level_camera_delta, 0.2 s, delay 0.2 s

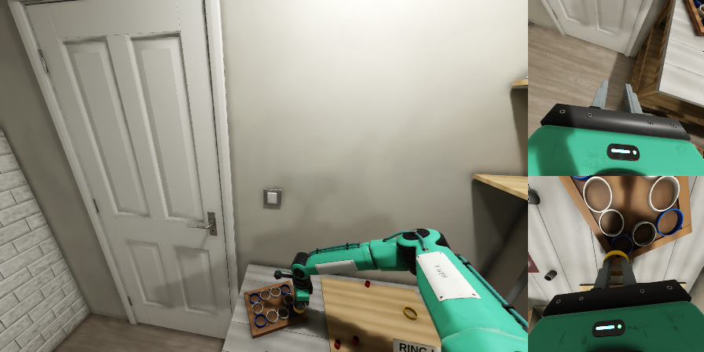R 144 762 531, 0 100 -1, 1 1 100, 20. L -329 742 175, -1 73 68, 100 1 1, 30. Base. Camera 1606, 0 35 94, 100 0 0

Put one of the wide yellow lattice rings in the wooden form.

R404504528500500500504 L500501500 B500500500
